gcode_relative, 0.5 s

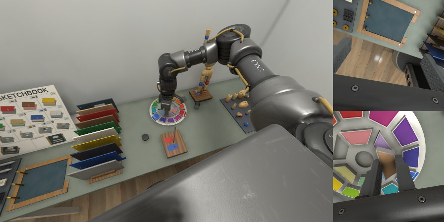R 508 -218 67, 0 0 -100, -80 60 0, 22. L 456 440 309, 0 0 -100, 0 -100 0, 110. Base. Head -25 53. Camera 117 -31 639, 54 -25 -80, -42 -91 0

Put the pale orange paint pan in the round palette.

T1 G91 G1 X45.0 Y-57.2 Z-16.1 A0.2 B0.1 C-30.9 S17.2
